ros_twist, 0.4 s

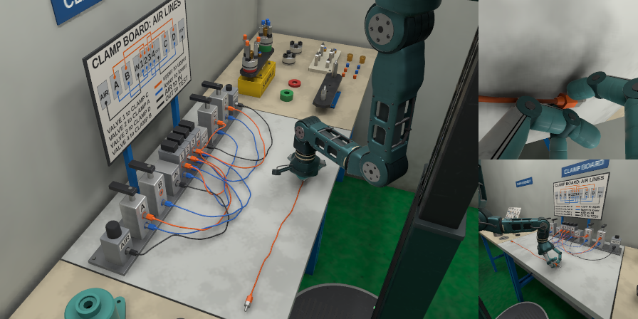R 268 -180 -2, 7 -57 -82, 10 -81 57, 28, tips 0 30 107, 16 9 138, -16 9 138. Base. Camera 29 923 973, 31 -71 -64, -92 -40 0

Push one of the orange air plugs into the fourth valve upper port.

twist: {linear: {x: 0.000, y: 0.000, z: 0.000}, angular: {x: 0.00, y: 0.00, z: 0.00}}
gripper: {position: 0.010}
thumb: {thumb_x: 0.000, thumb_y: -0.003, thumb_z: -0.004}
index: {index_x: -0.021, index_y: -0.012, index_z: -0.021}
middle: {middle_x: 0.021, middle_y: -0.012, middle_z: -0.021}
cmd_vel: {linear: {x: 0.000, y: 0.000}, angular: {z: 0.000}}
